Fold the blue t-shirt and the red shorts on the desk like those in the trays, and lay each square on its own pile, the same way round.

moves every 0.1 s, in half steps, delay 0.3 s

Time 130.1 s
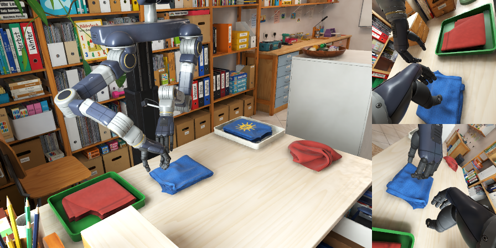C523 R464644489500600500588500547040t515519625i521575626m504574625r487575622l472577609e378585523 L469643528502599515516485598042t515482624i521425625m504424626r488424622l472422609e487622617

R495490503500504500500e524488473 L525502516507470501500
R495490503 L525502516507470501500
R495492503498502501500 L525502514507470501500
R496494505500502500500 L525502514507470501500
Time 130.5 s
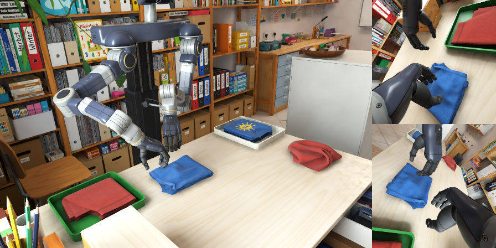C523 R463641489500600500589500545040t515519625i521575626m504574625r487575622l472577609e377584523 L476643531497598520489479597042t515482624i521425625m504424626r488424622l472422609e487622618

R495494503500504500500 L525502514505470502500
R495492503 L524500515505470502500
R495492503500502500500 L524500515505468502500
R495492503500502500500 L524502515506468503500e492488477
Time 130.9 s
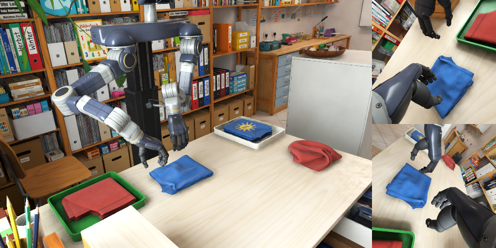C523 R463640489500600500590500543040t515519625i521575626m504574625r487575622l472577609e376582523 L481643533492597524470475592042t515482624i521425625m504424626r488424622l472422609e487622617

R496492502500504500500 L524502515506470503500
R497492504 L522502515506470503500
R496494505500502500500 L524502515506470503500
R495494503498504501500 L524502515505470504500
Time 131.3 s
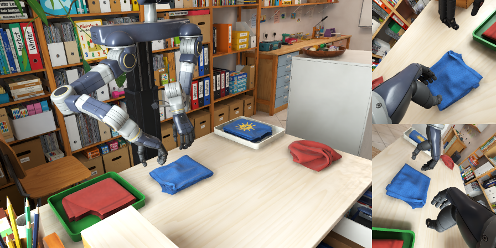C523 R462638488500600500591500541040t515519625i521575626m504574625r487575622l472577609e375582524 L487643536482595525448469580042t515482624i521425625m504424626r488424622l472422609e486622617

R495492503 L522502515505470504500
R496492505500502500500 L522502515505470504500
R496492505500502500500 L523502513505468504500
R497492504500504500500 L524506515506468506500
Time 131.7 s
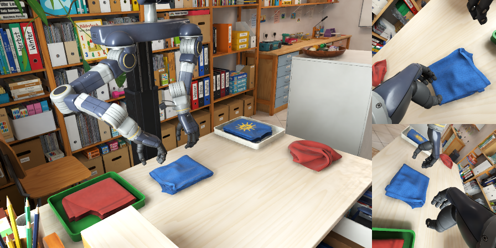C523 R461636488500600499592501539040t515519625i521575626m504574625r487575622l472577609e374581524 L492643539474593524432464565042t515482624i521425625m504424626r488424622l472422609e485621617

R497492504 L524510515504470507500
R496490505500502500500 L522512515504470507500
R496490505500502500500 L522512515504470507500
R496490505500504500500 L522516515504470507500
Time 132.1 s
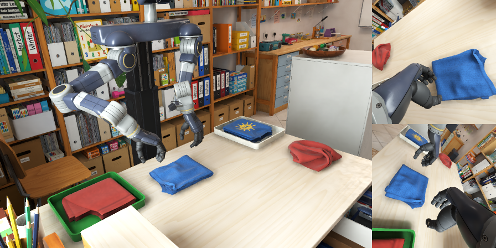C523 R461634488500600500593501537040t515519625i521575626m504574625r487575622l472577609e373581525 L496643541464591520421459546042t515482624i521425625m504424626r488424622l472422609e485621616

R496490505 L522518515503470505500
R496490505499502498500 L522518515501470506500
R496492505500504500500 L522520515502470508500
R497492504500504500500 L519522515502470508500
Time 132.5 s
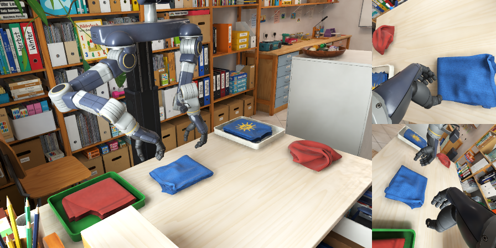C523 R460632488499600500594501535040t515519625i521575626m504574625r487575622l472577609e373580525 L500646543456589514416454528042t515482624i521425625m504424626r488424622l472422609e486621617

R497492504 L517522514500468509500
R496492505500502500500 L517524514499468507500
R496492505500504500500 L514524513499470507500
R497492504500504500500 L511524512499470507500
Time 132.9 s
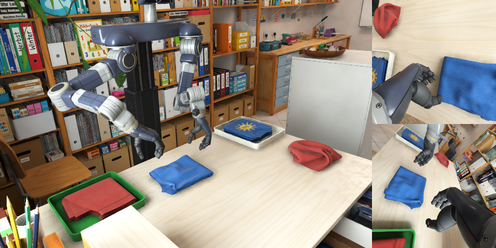C523 R460630488500600500594500533040t515519625i521575626m504574625r487575622l472577609e372579526 L505650545449586505414449508042t515482624i521425625m504424626r488424622l472422609e487622618

R496494502500504500500 L509524513499470507500
R496494502500504500500e523492472 L508528511498470508500
R496494502500504500500e523492472 L507530512498470508500
R496494502500504500500e523492472 L505530513498470508500
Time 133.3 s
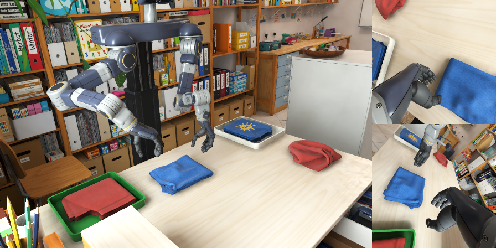C523 R460628488500600500595500531040t515519625i521575626m504574625r487575622l472577609e371579527 L509655546444582490419443486042t515482624i521425625m504424626r488424622l472422609e487623621

R496496502498504501500 L504532512497472506500
R497496504498504501500 L504532512498474505500
R497496504500504500500 L503530510498476505500
R496496502 L502528508497480504500e492494481
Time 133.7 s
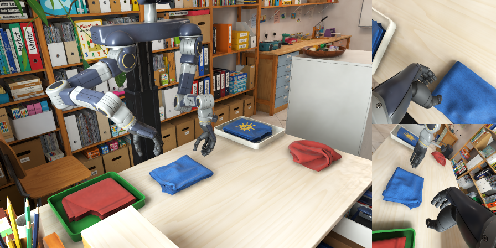C523 R459627488500600500596500527040t515519625i521575626m504574625r487575622l472577609e370577527 L510661547443579476428438470042t515482624i521425625m504424626r488424622l472422609e488624625

R496498502500502500500 L499524507497482504500
R496500502500502500500 L498522508497484504500
R497500504499502498500 L498520510497486504500
R497498504499502498500 L499516507498490501500
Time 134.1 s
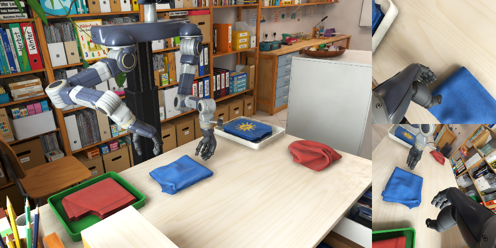C523 R459626488499600500597501525040t515519625i521575626m504574625r487575622l472577609e369577527 L511667548445576465436435459042t515482624i521425625m504424626r488424622l472422609e488625628

R497498504500502500500 L498512505498492501500
hold
hold
hold
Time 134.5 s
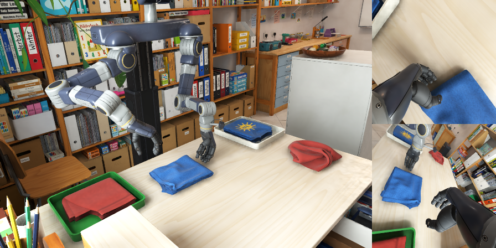C523 R459625488500600500597500524040t515519625i521575626m504574625r487575622l472577609e369577528 L512670548447574459441433455042t515482624i521425625m504424626r488424622l472422609e488626631

L496504505
L493508504
L491510500
L490510498
L489508497
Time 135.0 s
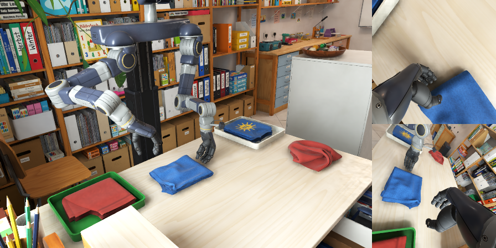C523 R459625487500600500597500523040t515519625i521575626m504574625r487575622l472577609e369577528 L511671548447574458442433454042t515482624i521425625m504424626r488424622l472422609e488626632

L486506496
L486504496
L486504496
L486502496
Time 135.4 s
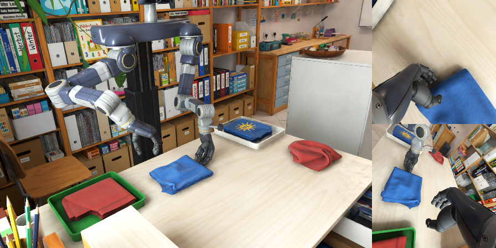C523 R458625487500600500597500523040t515519625i521575626m504574625r487575622l472577609e369577528 L510672546448574458442433454042t515482624i521425625m504424626r488424622l472422609e488626631

L486502494
L486502494
L484502495
L484502495
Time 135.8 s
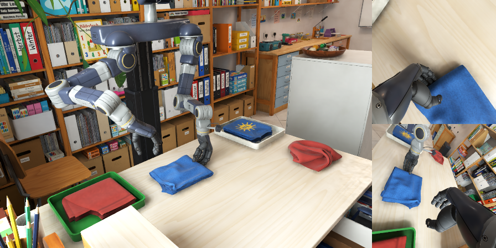C523 R459625487500600500597500523040t515519625i521575626m504574625r487575622l472577609e369577528 L507673544447574458442433454042t515482624i521425625m504424626r488424622l472422609e487625630

L486502496
L489502497
L491502500
L495502503
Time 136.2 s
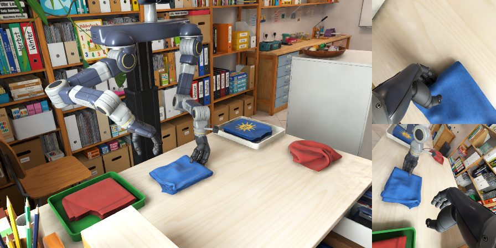C523 R459625487500600500597500523040t515519625i521575626m504574625r487575622l472577609e369577528 L504673542448574458442433454042t515482624i521425625m504424626r488424622l472422609e486625628

L496502505
hold
hold
hold
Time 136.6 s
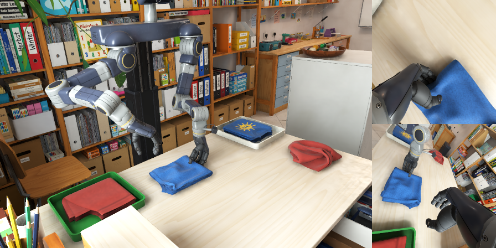C523 R459625487500600500597500523040t515519625i521575626m504574625r487575622l472577609e369577528 L503673541448574458442433454042t515482624i521424625m504424626r488424622l472422609e485625627

L498504505506500494500t500496500i500504500m500505500r500504500l500505500
L497506504510500488500t500495500m500506500r500505500l500506500
L496504502509500486500t500495500i500504500m500506500r500505500l500506500
L496504505510500488500t500496500i500504500m500506500r500505500l500506500
L496504505509500491500t500496500i500504500m500506500r500505500l500505500
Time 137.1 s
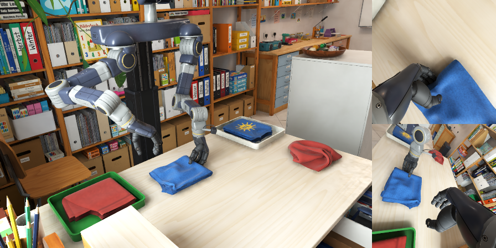C523 R459625488500600500597500523040t515519625i521575626m504574625r487575622l472577609e369577528 L503673541450577460440436452038t515480624i521427625m504427626r488426622l472425609e485624626

L497504504505498493500t500496500i500504500m500506500r500505500l500505500
L500504504503498494500t500496500i500504500m500506500r500505500l500505500
L498504505503500496500t500496500i500504500m500506500r500505500l500505500
L499506507503500496500t500495500i500504500m500506500r500505500l500505500
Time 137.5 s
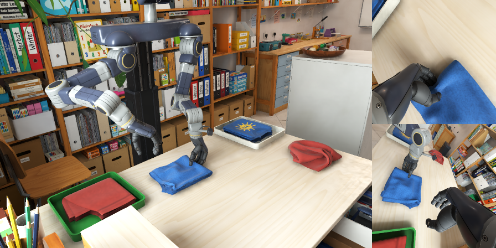C523 R458625487500600500597500523040t515519625i521575626m504574625r487575622l472577609e369577528 L503674541456583466435444449026t515474624i521432625m504435626r488433622l472432609e484623623

Lt500495500i500504500m500506499r500505500l501505500
L502504508501500497500t500495500i500504500m500506499r500505500l501505500
L503504510t500495500i500504500m500506500r500505500l500505500
L503504510502500499500t500495500i500505500m500505500r500505500l500504500
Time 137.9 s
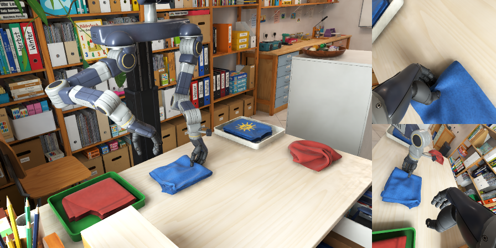C523 R459625487500600500597500523040t515519625i521575626m504574625r487575622l472577609e369577528 L503675541459585467433448447015t515469625i521437625m504443626r488439622l472439609e483623623

L502504508502500499500t500494500i500505500m500505500r500505500l500505500
L504504507t500493500i500505500m500505500r500505500l500505500
L502502508502500499500t500492499i500505500r500505500l500505500
L502502508t500492499i500506500r500505500l500504500
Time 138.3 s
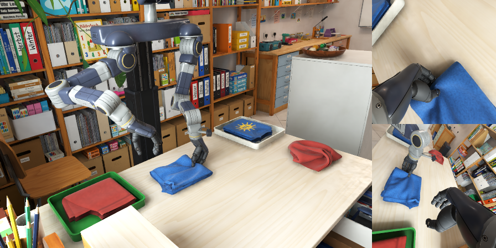C523 R459625487500600500597500523040t515519625i521575626m504574625r487575622l472577609e369577528 L504675542460586468433449447004t515465625i521442625m504449626r488445622l472445609e483623623

Lt500495498i500507499
Li500508498
Lt501481494i499509497m501506497
Lt503468488i498513494m501509495
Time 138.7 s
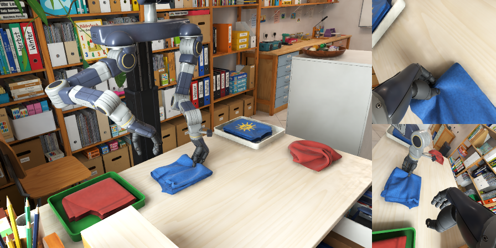C523 R458625487500600500597500523040t515519625i521575626m504574625r487575622l472577609e369577528 L505675542460586469432450446001t515464626i521445626m504450627r488451622l472450609e484623623

Lt504460481i498518491m501511493
L498502505
Lm501512493
hold
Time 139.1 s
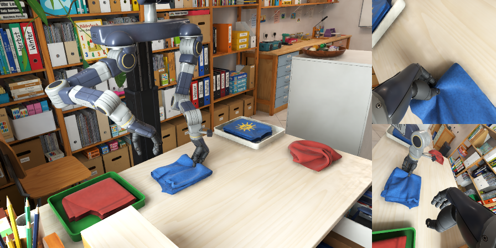C523 R458625487500600500597500523040t515519625i521575626m504574625r487575622l472577609e369577528 L505676542460586469432450446000t515463626i520448626m504451627r488452622l472451609e484623623

hold
hold
hold
L498496505501500497500
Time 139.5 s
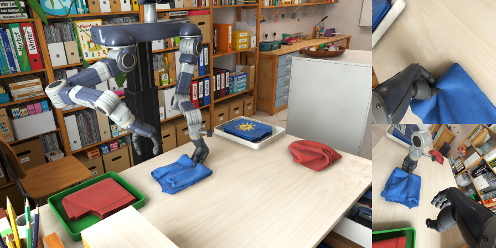C523 R458625487500600500597500523040t515519625i521575626m504574625r487575622l472577609e369577528 L505676542460586469432450446000t515462625i521448626m502452626r488452622l472451609e484623623

L498488505
L497480504503498496500
L497472504503498494500
L497468504505500493500
L497468506506500494500
L497468504504500495500
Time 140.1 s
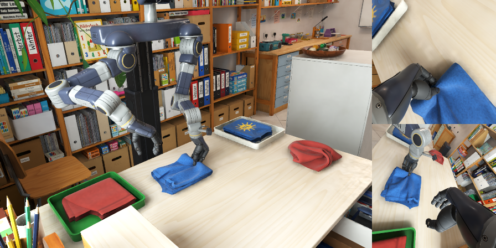C523 R459625487500600500597500523040t515519625i521575626m504574625r487575622l472577609e369577528 L505674542461587470432451446000t515461625i521448626m502452626r488453622l472451609e483623622

L497468504505500493500
L497468504505500493500
L495466503505500493500
L495468503505500493500t504464482
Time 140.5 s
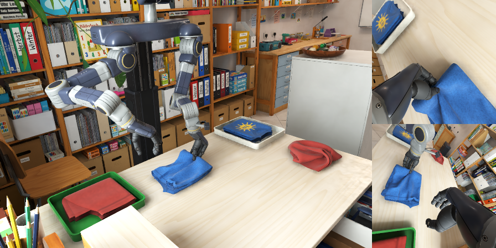C523 R458625487500600500597500523040t515519625i521575626m504574625r487575622l472577609e369577528 L505666542466590473429457444000t515461625i521447626m502452626r488453622l472451609e482621620

L493468499505500493500
L492468498505500493500e488474452
L489468497507500492500
L487470498507500492500
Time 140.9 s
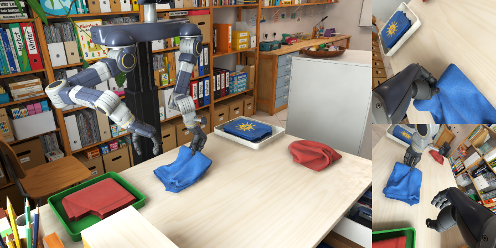C523 R459625487500600500597500523040t515519625i521575626m504574625r487575622l472577609e369577528 L504658542471593477427463442000t515461625i521447626m502452626r488453622l472451609e480620616

L489474497505500493500
L490480498503500494500
L493486499503500496500
L496492500
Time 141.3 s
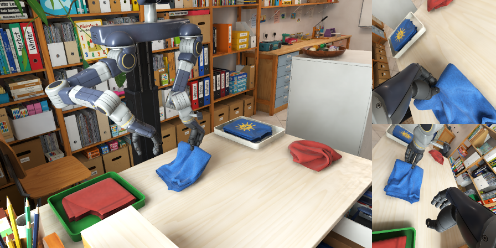C523 R458625487500600500597500523040t515519625i521575626m504574625r487575622l472577609e369577528 L502651541477595481425470441000t515461625i521447626m502452626r488453622l472451609e477616612

hold
hold
hold
hold
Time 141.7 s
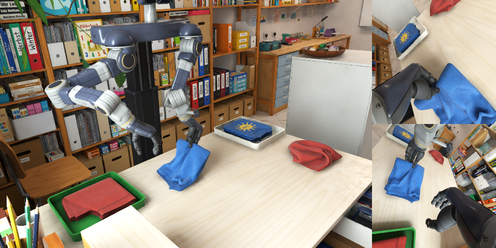C523 R459625487500600500597500523040t515519625i521575626m504574625r487575622l472577609e369577528 L501648540479596483424474440000t515461625i521447626m502452626r488453622l472451609e476615609

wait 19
L498496505
L497490504500502500500
L497482504
L499478503498504501500e497478470
L498474501499506503500e488474470
L496472502499506503500e485472467
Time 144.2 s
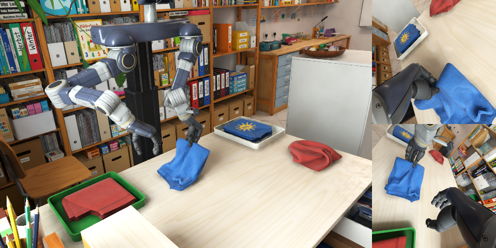C523 R459625487500600500597500523040t515519625i521575626m504574625r487575622l472577609e369577528 L501646540479596484424473441000t516461625i521447626m502452626r488453622l472451609e476614609

L498468501498508501500e482470467
L498462501498510501500e482466467
L500458500498512501500e485464463
L503458501500514500500e487464464
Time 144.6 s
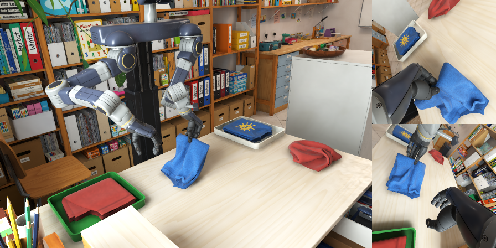C523 R458626487500600500597500523040t515519625i521575626m504574625r487575622l472577609e369577528 L501640539477596484422472444000t516461625i521447626m502452626r488453622l472451609e473612607

L503460501500514500500e491466462
L503460501500516500500e496468463
L505462502501518497500e501470463
L510462502501520497500e503470464
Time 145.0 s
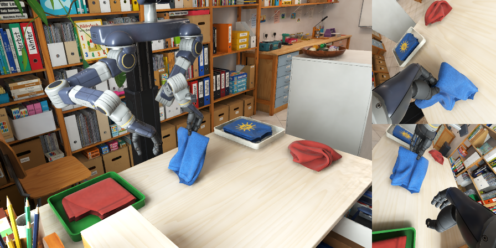C523 R458625487500600500597500523040t515519625i521575626m504574625r487575622l472577609e369577528 L501631538475596485417471453000t516461625i521447626m502452626r488453622l472451609e467607605

L513462502502522495500e502470465
L515464503501522493500e500470466
L518466504502524492500e499470469
L521466505502526492500e500470470
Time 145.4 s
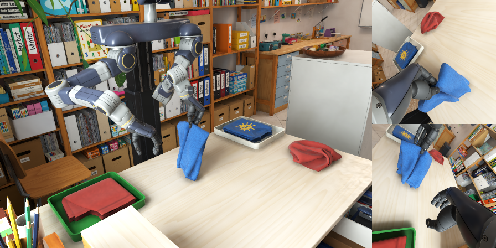C523 R458625487500600500597500523040t515519625i521575626m504574625r487575622l472577609e369577528 L503622538474596490411472465000t516461625i521447626m502452626r488453622l472451609e464603602

L523468506502526490500e501472472
L524472507501526488500e500474475
L525476509501526488500e501476477
L524478507501524488500e502478478
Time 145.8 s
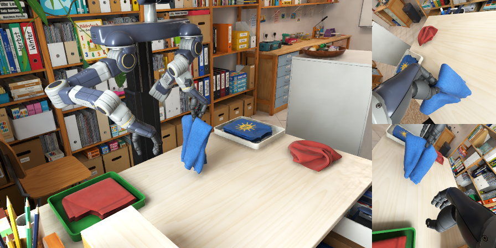C523 R458625487500600500597500523040t515519625i521575626m504574625r487575622l472577609e369577528 L507615538478598496404478482000t516460625i521447626m502452626r488453622l472451609e461599601

L526482506499524489500e502478478
L530484509499524489500e502480478
L531486511499524489500e511490478
L532486510499526489500e523500479
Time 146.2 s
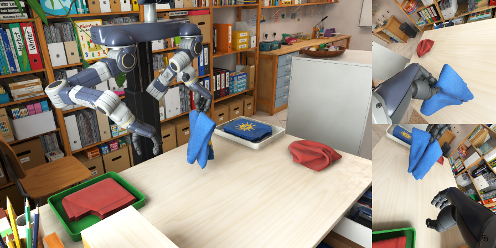C523 R459625487500600500597500523040t515519625i521575626m504574625r487575622l472577609e369577528 L513609539486599500401486500000t516460625i521447626m502452626r488453622l472451609e457596601

L536486512498526488500e527504479
L539488513498524488500
L540490515496524488500
L542490514496524488500
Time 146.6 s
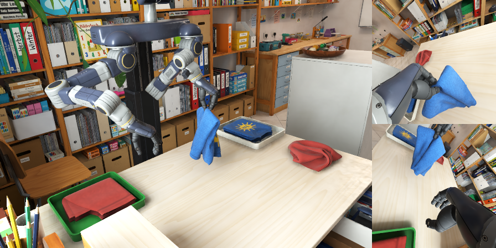C523 R458625487500600500597500523040t515519625i521575626m504574625r487575622l472577609e369577528 L521606540494600501402494520000t516460625i521447626m502452626r488453622l472451609e456596602

L543490516496524488500
L543492518493524488500e541514480
L543494518493522488500e544516481
L543496518494518489500
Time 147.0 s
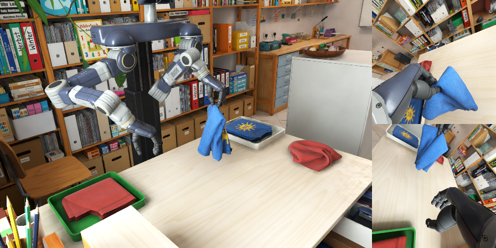C523 R459625487500600500597500523040t515519625i521575626m504574625r487575622l472577609e369577528 L530603543502600499407502537000t516460625i521447626m502452626r488453622l472451609e459600603

L542498518495516491500
L541500517494516492500
L541500517494514492500
L542500518494514492500
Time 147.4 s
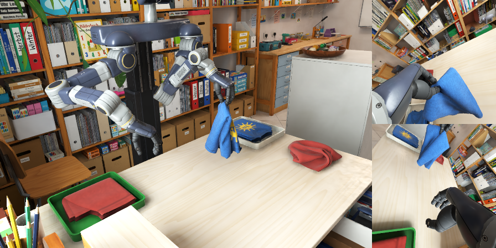C523 R459625487500600500597500523040t515519625i521575626m504574625r487575622l472577609e369577528 L540602545510599494415512551000t516460625i521447626m502452626r488453622l472451609e465605603

L542502518496512493500
L542502518494512494500
L542502518494512494500
L543502520494512492500e538494473
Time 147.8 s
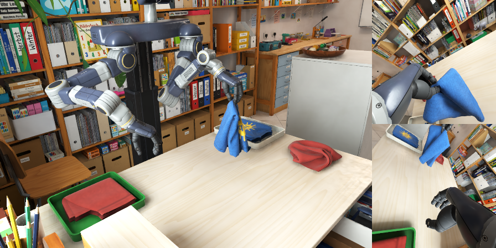C523 R458625487500600500597500523040t515519625i521575626m504574625r487575622l472577609e369577528 L550601548515598488422519560000t516460625i521447626m502452626r488453622l472451609e470608603

L543502520494510494500
L543502520494510494500
L543502520494508494500
L543502520495508496500
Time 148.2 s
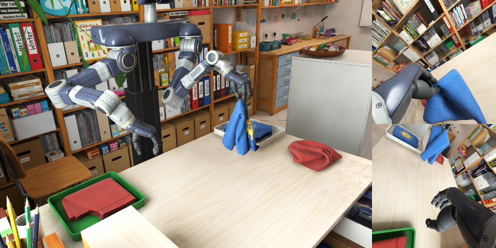C523 R459625487500600500597500523040t515519625i521575626m504574625r487575622l472577609e369577528 L560602551518597483429525565000t516460625i521447626m502452626r488453622l472451609e476609601

L540502519495506496500
L537502519495506496500
L532502517495504496500
L526502515496504497500
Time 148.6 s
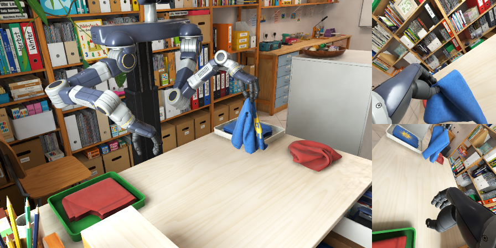C523 R459625487500600500597500523040t515519625i521575626m504574625r487575622l472577609e369577528 L568602554520596479433529569000t516460625i521447626m502452626r488453622l472451609e483610599

L524502515497502499500
L520502512497502499500
L515502510
L510502510497500499500
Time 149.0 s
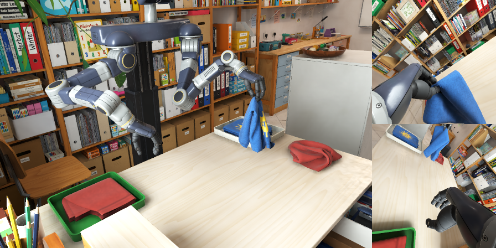C523 R459625487500600500597500523040t515519625i521575626m504574625r487575622l472577609e369577528 L576602557522594476437533570000t516460625i521447626m502452626r488453622l472451609e489611598

hold
L501502506
Le510484481
hold
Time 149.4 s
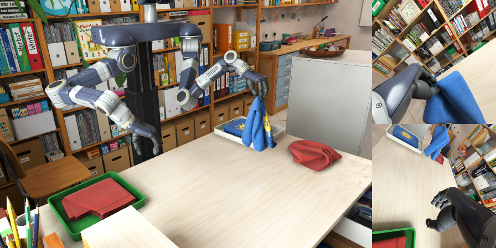C523 R459625487500600500597500523040t515519625i521575626m504574625r487575622l472577609e369577528 L580602558522594474438534570000t516460625i521447626m502452626r488453622l472451609e492610597

hold
hold
L498502505500500500500
hold
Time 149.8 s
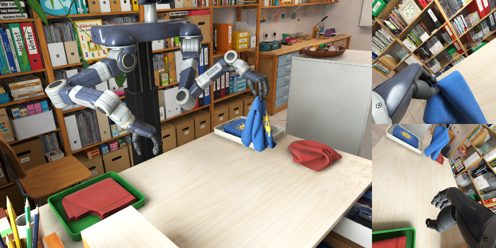C523 R459625487500600500597500523040t515519625i521575626m504574625r487575622l472577609e369577528 L580602558523594474438535570000t516460625i521447626m502452626r488453622l472451609e491610596

hold
hold
hold
hold
hold
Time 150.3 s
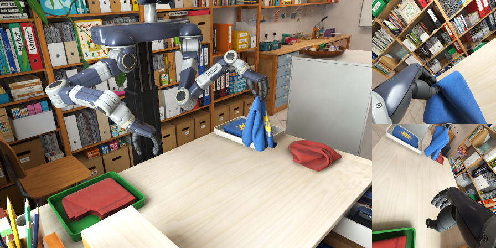C523 R459625487500600500597500523040t515519625i521575626m504574625r487575622l472577609e369577528 L580602558523594474438535570000t516460625i521447626m502452626r488453622l472451609e491610596

Le519496492
Le532510508
L500500504e542522523
L500502504e547524529
Le546522527
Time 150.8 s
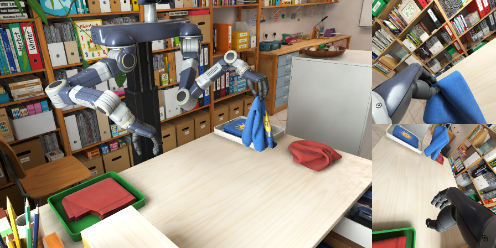C523 R458626487500600500597500523040t515519625i521575626m504574625r487575622l472577609e369577528 L580602558523594474438535570000t516460625i521447626m502452626r488453622l472451609e492610597

Le543516525
Le542512523
Le540508519
L499502503e535504511
